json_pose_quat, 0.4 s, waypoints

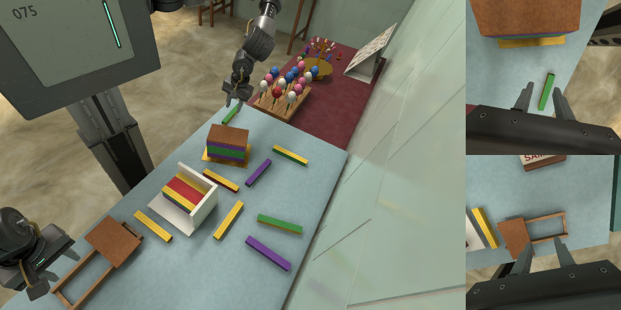R 379 -290 157, 0 0 -100, 22 -98 0, 42. L 205 420 130, -13 -4 -99, -94 -31 13, 39. Base. Camera 708 -108 741, -41 45 -79, 69 72 5
{"right": {"position": [0.379, -0.290, 0.157], "rotation": [0.001, -0.994, -0.110, -0.002], "gripper": 0.042}, "left": {"position": [0.205, 0.420, 0.130], "rotation": [0.053, 0.809, -0.584, -0.040], "gripper": 0.039}, "base": [0.000, 0.000, 0.000]}

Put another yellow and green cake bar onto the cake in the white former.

{"right": {"position": [0.380, -0.290, 0.156], "rotation": [0.000, -0.994, -0.110, -0.001]}, "left": {"position": [0.168, 0.417, 0.065], "rotation": [0.054, 0.800, -0.596, -0.041]}}
